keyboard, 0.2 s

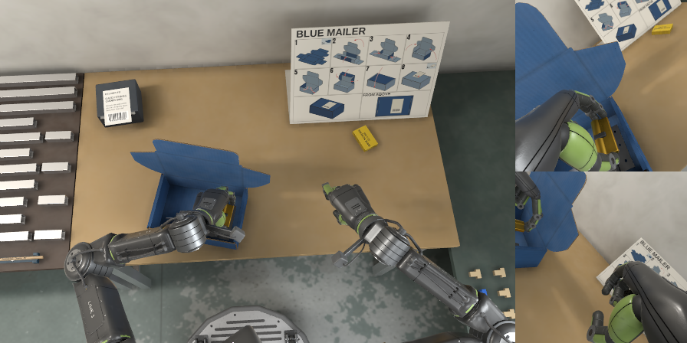R 179 1106 327, -14 95 27, -45 -31 84, 15, tips 17 26 107, 17 68 108, 6 43 74, -10 40 66, -21 39 60. L -81 1160 318, 18 98 -3, -17 0 -98, 55, tips 16 -11 124, 24 -80 125, 6 -82 125, -10 -42 56, -22 -42 51. Base. Camera 1290, 0 94 35, 100 0 0

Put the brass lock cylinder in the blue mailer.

L> f13 w1 x15
